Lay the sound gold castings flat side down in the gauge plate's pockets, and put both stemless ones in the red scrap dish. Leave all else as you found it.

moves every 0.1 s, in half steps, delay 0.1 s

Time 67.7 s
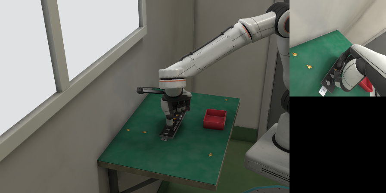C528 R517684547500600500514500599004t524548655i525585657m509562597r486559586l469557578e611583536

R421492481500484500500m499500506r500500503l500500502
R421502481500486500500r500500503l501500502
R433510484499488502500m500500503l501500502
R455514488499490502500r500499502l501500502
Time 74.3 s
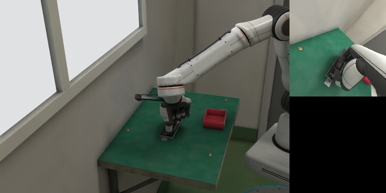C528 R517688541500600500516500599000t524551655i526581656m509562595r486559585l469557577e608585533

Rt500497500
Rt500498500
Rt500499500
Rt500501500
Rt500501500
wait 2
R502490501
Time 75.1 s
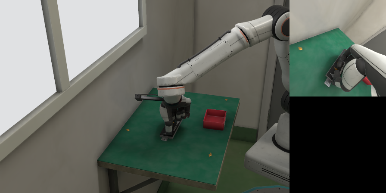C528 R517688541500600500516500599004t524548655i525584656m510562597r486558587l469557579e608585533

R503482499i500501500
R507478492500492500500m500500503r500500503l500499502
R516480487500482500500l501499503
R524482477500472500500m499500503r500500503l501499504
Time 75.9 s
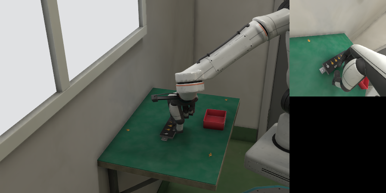C528 R524683533501600501487499599004t524548655i525585656m509561602r486558592l470555584e620580535

R531494471497466501500m500501503
R531494471498466499500
R530496469498464499500
R530498469500464500500m500500501
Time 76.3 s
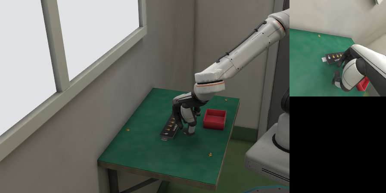C528 R530682527500600501461499592004t525549654i525585656m509562605r486557594l469556584e632578538

R531498471500464500500
R531498471498464499500
R531498471498466499500
R530500469498466499500
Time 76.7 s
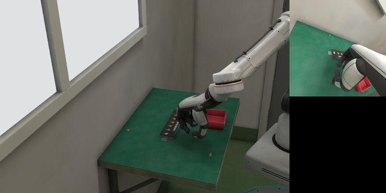C528 R536682520500600501437499578003t525549654i525585656m509562605r486557594l469556584e642577543

R529500471498464499500
R531500471498464499500
R531502471497466501500
R529504471498466499500
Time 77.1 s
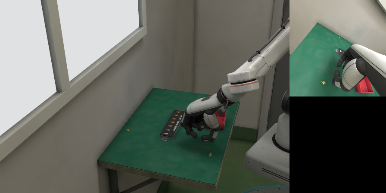C528 R543683513500600501419499558003t525549654i525585656m509562605r486557594l469556584e651578549

R529504471498464499500
R528506474498468499500
R523508479496474499500
R517510485496480499500
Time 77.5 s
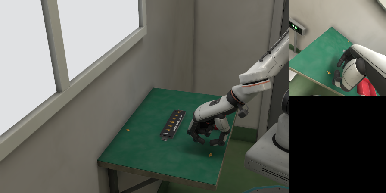C528 R549684507500600501407499536003t525549654i525585656m509562605r486557594l469556584e658580554

R512510492498488499500
hold
R500500500498498499500
hold
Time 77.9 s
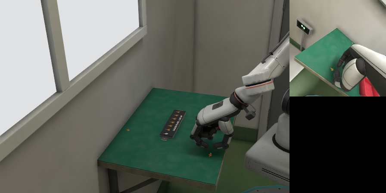C528 R551686505500600501404500528003t525549654i525585656m509562605r486557594l469556584e660580556

hold
R500508494499502502500
R500518489
R500522489
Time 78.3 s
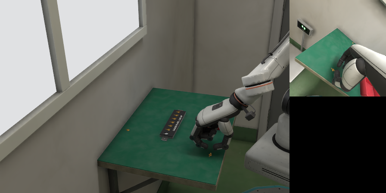C528 R550687504500600500404500528003t525549654i525585656m509562605r486557594l469556584e659580555

R500520496
R501516498
R500512500
hold
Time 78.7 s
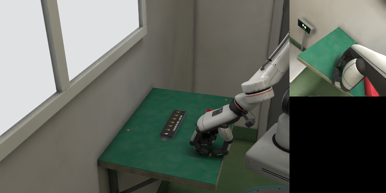C528 R550691502500600500404500528003t525549654i525585656m509562605r486557594l469556584e656579553

R501500503
hold
Ri500499501
Rt500502500i500498500
Rt500504500i500496500
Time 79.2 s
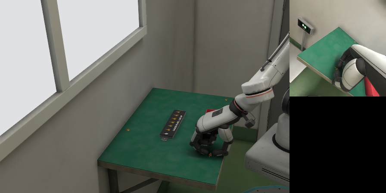C528 R550692502500600500404500528003t525549654i526585656m509562605r486557594l469556584e656579553

Ri500495500
Rt499504500i500495500
Rt500503500i501495500
Rt500503500i501495500
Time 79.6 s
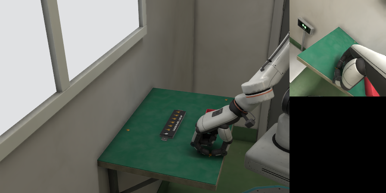C528 R550692502500600500404500528000t524553654i526580657m509562605r486557594l469556584e656579553

Rt500499500i500499500
Rt500501499i500499499m500500499
Rt501503498i501497498m500500496r500501496l501500497
Rt501505498i501496498m500499495r500500496l501501496
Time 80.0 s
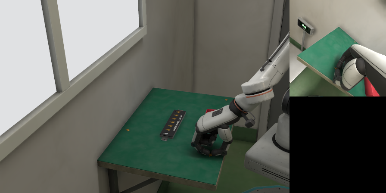C528 R550692502500600500404500529000t524553654i526579656m509562605r486557593l469556584e656579553

Ri501495498m500500495r500500496
R500494500i500495498m500500495r500500496l501501496
R500486500m500500496r500500496
R501480503m500500496r500501496l501501497
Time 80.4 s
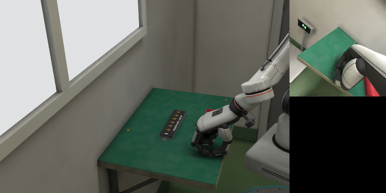C528 R550691502500600500404500528000t524554655i526579657m509562598r486557588l470557579e656579553

R501480503m500500496r500501496l500501497
R501480503
R500482500m500500496r499501496l500501497
hold
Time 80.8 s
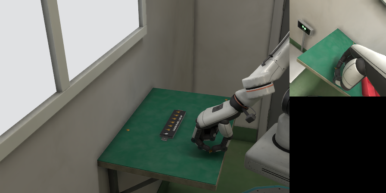C528 R550687503500600500404500528000t524554655i526579657m509562594r486558584l470558576e658580555

Rm500501497r499501497l500501497
hold
R501498503m500502498r500502498
R501496503500502500500
R495492507500508500500
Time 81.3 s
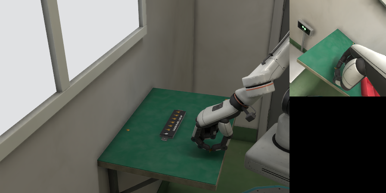C528 R550686502500600500404500528000t524554655i526579657m509563590r486559580l469559573e658580555

R487486512500516500500
R478486522500526500500
R472488527500532500500
R471492529500536500500
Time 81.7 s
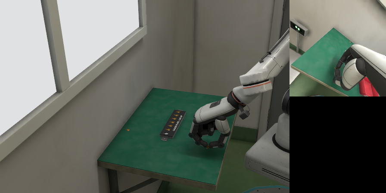C528 R547684505500600500408500540000t524554655i526579657m509564589r486560580l469559572e656579553

R471494529502536501500
R469494529502536501500
R469496529502536501500
R471498529502536501500
